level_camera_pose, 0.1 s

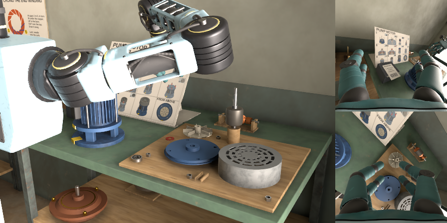R 7 238 1089, 20 88 43, 95 -28 14, 31, tips 19 -22 131, 19 25 131, -19 25 131, -19 -24 132. L -515 208 1336, 93 7 35, 35 -31 -88, 112, tips 19 66 131, 19 -66 131, -19 -66 131, -19 66 131. Base. Camera 472, 0 32 95, 100 1 0
R502560522520588543595472514031t500500500i500500500m500500500r500500500 L371552584593507535535469412112t500500500i500500500m500500500r500500500 B500500500

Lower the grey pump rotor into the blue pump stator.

R518560518523583551596473502021t500505499i500491498m500492498r500507498 L371552584593507535536469412112
